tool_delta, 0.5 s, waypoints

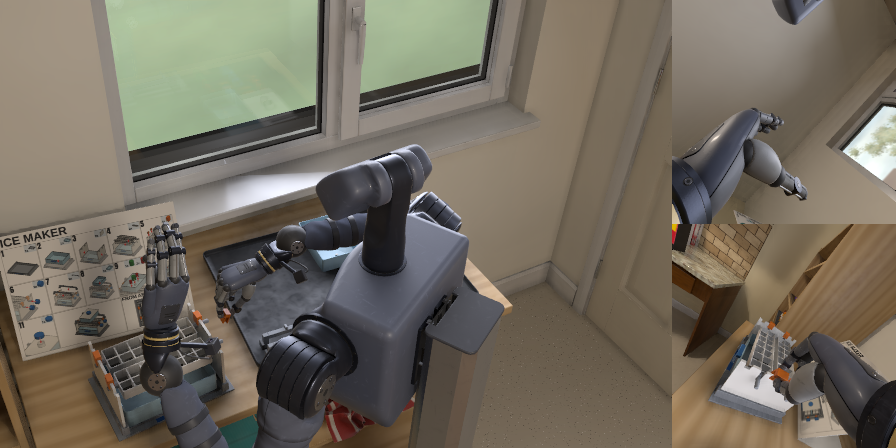R -206 1350 1305, -35 91 -22, -82 -42 -40, 2, tips 15 33 124, 16 56 125, 7 45 62, -10 43 56, -22 42 51. L -272 943 1067, -36 -47 81, -49 83 26, 96, tips 15 12 123, 21 -106 124, 4 -106 125, -13 -107 122, -28 -104 102. Base. Camera 1532, 2 64 77, 100 -3 0

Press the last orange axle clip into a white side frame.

R509516526499500490498t502514496i502487495m500500500r500500500l501499501 L500500500500500500500 B501500500
